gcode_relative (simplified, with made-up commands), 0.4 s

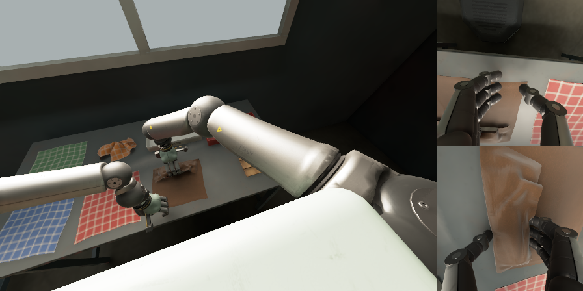R 540 89 845, -19 1 -98, -98 0 19, 60, tips 0 -39 145, 23 38 146, 0 38 147, -23 39 147. L 340 186 866, 0 0 -100, 0 100 0, 30, tips 0 25 145, 23 -23 147, 0 -23 147, -23 -22 147. Base. Head -18 54. Camera 124 -20 1543, 56 -18 -81, -31 -95 0

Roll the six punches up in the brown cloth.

T1 G91 G1 X0.5 Y-0.5 Z0.5 A0.0 B0.0 C0.0 S45.2
T2 G91 G1 X0.0 Y0.0 Z0.0 A0.0 B0.0 C0.0 S29.9
